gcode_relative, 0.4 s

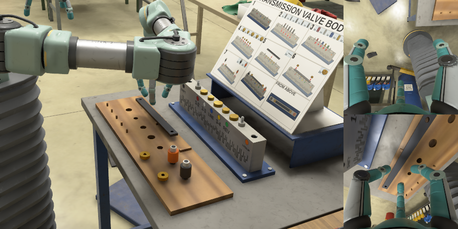R 471 -290 94, 0 0 -100, -89 46 0, 50, tips 0 -33 146, 29 17 147, -28 16 147. L 440 110 280, 0 0 -100, 0 -100 0, 142, tips 0 82 147, 71 -41 147, -71 -41 147. Base. Camera -411 -1007 644, 71 52 -48, 61 -79 4

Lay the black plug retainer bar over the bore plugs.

T1 G91 G1 X-0.5 Y-0.4 Z-0.2 A-0.2 B0.0 C0.1 S50.0
T2 G91 G1 X-0.2 Y-0.3 Z0.1
